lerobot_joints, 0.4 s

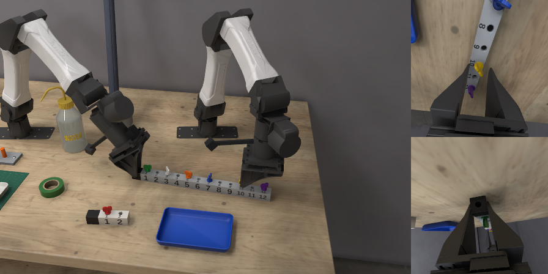R joints 58 21 109 13 80 -14, 280 93 20, 16 59 -79, -97 25 -1, 25. L joints -23 13 107 59 90 56, 349 384 46, 1 0 -100, -98 18 -1, 32. Camera 1117 256 710, -82 3 -57, 3 100 1
{"right_j1.pos": 58.3, "right_j2.pos": 20.6, "right_j3.pos": 109.3, "right_j4.pos": 13.5, "right_j5.pos": 79.8, "right_j6.pos": -13.9, "right_grip.pos": 33, "left_j1.pos": -23.5, "left_j2.pos": 13.2, "left_j3.pos": 107.2, "left_j4.pos": 59.4, "left_j5.pos": 89.6, "left_j6.pos": 56.1, "left_grip.pos": 43}

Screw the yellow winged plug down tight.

{"right_j1.pos": 58.3, "right_j2.pos": 20.6, "right_j3.pos": 109.3, "right_j4.pos": 13.5, "right_j5.pos": 79.8, "right_j6.pos": -13.9, "right_grip.pos": 19, "left_j1.pos": -24.4, "left_j2.pos": 7.4, "left_j3.pos": 114.2, "left_j4.pos": 58.6, "left_j5.pos": 89.7, "left_j6.pos": 95.5, "left_grip.pos": 43}
